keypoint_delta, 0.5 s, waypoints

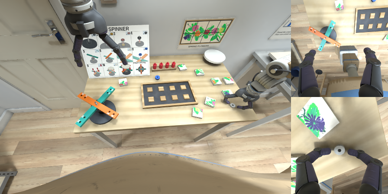R 511 583 311, 0 100 0, 86 0 -52, 40, tips 0 -29 130, 0 28 131. L -144 249 295, 0 100 0, 100 0 6, 126, tips 0 75 146, 0 -74 147. Base. Camera 587, 0 84 54, 100 0 0

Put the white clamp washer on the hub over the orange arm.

R499506499504499499496500504t500501500i500500500 L500500500 B500500500
